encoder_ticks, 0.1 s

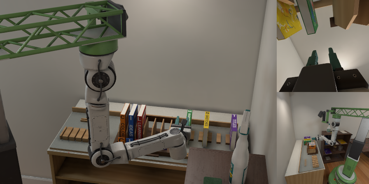R joints 19 -8 -8 108 88 -64 99, 786 117 182, 60 80 5, -80 60 0, 35. Torso joints 589. Base. Camera -151 -1291 1260, 39 79 -48, 89 -45 0
2264,1956,1963,3272,3047,1315,3174,35,589,0,0,2048

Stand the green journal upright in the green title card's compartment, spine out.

2216,1987,1916,3307,2851,1368,3332,35,589,0,0,2048
